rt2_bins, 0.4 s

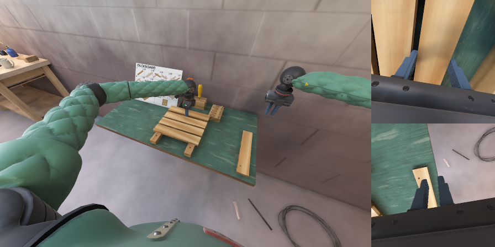R 755 -356 189, 0 0 -100, -21 -98 0, 19. L 830 119 52, 0 0 -100, 98 -21 0, 57. Base. Head 11 45. Camera 144 12 649, 68 13 -72, 18 -98 0

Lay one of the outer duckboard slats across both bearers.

0 128 128 128 128 128 128 211 128 128 124 128 128 128 145 128 128 128 128 128
